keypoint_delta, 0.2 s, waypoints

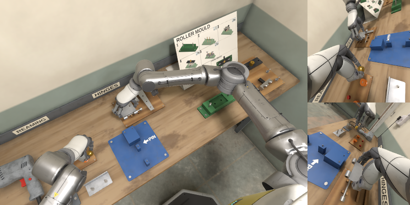R -110 833 443, -1 100 0, -85 -1 -53, 67, tips 12 10 134, 26 94 135, 7 94 135, -11 47 60. L -250 797 227, 0 100 0, -22 0 -97, 7, tips 16 -35 135, 16 -68 136, 7 -48 73, -11 -45 64. Camera 935, 1 86 50, 100 -2 0

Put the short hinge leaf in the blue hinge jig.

R510510411487500490513500506t500514499i499494500m500492499r500500500 L499500501502500506499500493t501494499i500505499m500500500r500500500
